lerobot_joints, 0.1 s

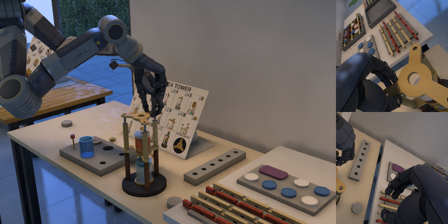R joints 83 54 -62 101 61 -82 -9, 463 -401 397, 0 0 -100, 99 17 0, 25, tips 15 27 124, 24 67 126, 7 67 126, -10 40 66, -21 39 60. L joints -26 54 -34 46 40 -57 -19, 512 -232 275, -2 -3 -100, -41 91 -2, 18, tips 15 -31 124, 23 -64 125, 6 -64 125, -10 -43 56, -22 -42 51. Torso joints 736. Base. Camera 130 -1524 772, 31 89 -35, 94 -33 -2
{"right_j1.pos": 82.6, "right_j2.pos": 53.9, "right_j3.pos": -62.2, "right_j4.pos": 100.7, "right_j5.pos": 60.6, "right_j6.pos": -82.2, "right_j7.pos": -9.1, "right_grip.pos": 26, "right_thumb_x.pos": 15.0, "right_thumb_y.pos": 26.6, "right_thumb_z.pos": 124.5, "right_index_x.pos": 23.8, "right_index_y.pos": 66.9, "right_index_z.pos": 125.6, "right_middle_x.pos": 6.5, "right_middle_y.pos": 67.1, "right_middle_z.pos": 125.6, "right_ring_x.pos": -9.8, "right_ring_y.pos": 40.2, "right_ring_z.pos": 66.3, "right_little_x.pos": -21.1, "right_little_y.pos": 38.8, "right_little_z.pos": 59.7, "left_j1.pos": -25.7, "left_j2.pos": 53.5, "left_j3.pos": -34.5, "left_j4.pos": 45.9, "left_j5.pos": 40.3, "left_j6.pos": -57.1, "left_j7.pos": -18.8, "left_grip.pos": 19, "left_thumb_x.pos": 15.1, "left_thumb_y.pos": -30.7, "left_thumb_z.pos": 124.1, "left_index_x.pos": 23.0, "left_index_y.pos": -63.7, "left_index_z.pos": 125.3, "left_middle_x.pos": 5.8, "left_middle_y.pos": -64.1, "left_middle_z.pos": 124.6, "left_ring_x.pos": -10.1, "left_ring_y.pos": -43.2, "left_ring_z.pos": 55.8, "left_little_x.pos": -21.8, "left_little_y.pos": -41.6, "left_little_z.pos": 50.8, "t1.pos": 735.7, "forward.pos": 0.0, "left.pos": 0.0, "turn_left.pos": 0.0}

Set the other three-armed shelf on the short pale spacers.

{"right_j1.pos": 82.6, "right_j2.pos": 53.9, "right_j3.pos": -62.2, "right_j4.pos": 100.7, "right_j5.pos": 60.6, "right_j6.pos": -82.2, "right_j7.pos": -9.1, "right_grip.pos": 26, "right_thumb_x.pos": 14.9, "right_thumb_y.pos": 26.7, "right_thumb_z.pos": 124.5, "right_index_x.pos": 23.8, "right_index_y.pos": 66.9, "right_index_z.pos": 125.7, "right_middle_x.pos": 6.6, "right_middle_y.pos": 67.4, "right_middle_z.pos": 125.1, "right_ring_x.pos": -9.9, "right_ring_y.pos": 40.3, "right_ring_z.pos": 65.8, "right_little_x.pos": -20.9, "right_little_y.pos": 38.7, "right_little_z.pos": 59.8, "left_j1.pos": -25.8, "left_j2.pos": 53.5, "left_j3.pos": -34.4, "left_j4.pos": 45.5, "left_j5.pos": 40.4, "left_j6.pos": -56.8, "left_j7.pos": -18.9, "left_grip.pos": 4, "left_thumb_x.pos": 18.2, "left_thumb_y.pos": -57.5, "left_thumb_z.pos": 113.6, "left_index_x.pos": 21.1, "left_index_y.pos": -48.0, "left_index_z.pos": 119.5, "left_middle_x.pos": 5.4, "left_middle_y.pos": -51.9, "left_middle_z.pos": 119.4, "left_ring_x.pos": -10.2, "left_ring_y.pos": -43.5, "left_ring_z.pos": 55.6, "left_little_x.pos": -21.4, "left_little_y.pos": -41.6, "left_little_z.pos": 50.8, "t1.pos": 735.7, "forward.pos": -0.1, "left.pos": 0.0, "turn_left.pos": 0.0}
